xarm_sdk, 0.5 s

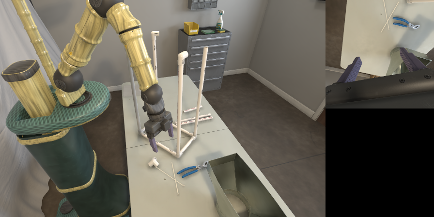R 414 -272 373, 12 -16 -98, 80 60 0, 93. Camera 319 -742 919, 16 77 -61, 97 -22 -3
arm.set_servo_cartesian([414.1, -271.8, 373.0, 180.0, 11.9, 127.0])
arm.set_gripper_position(716)

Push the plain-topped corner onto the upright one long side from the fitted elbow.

arm.set_servo_cartesian([410.5, -281.5, 253.0, 179.8, 16.7, 131.3])
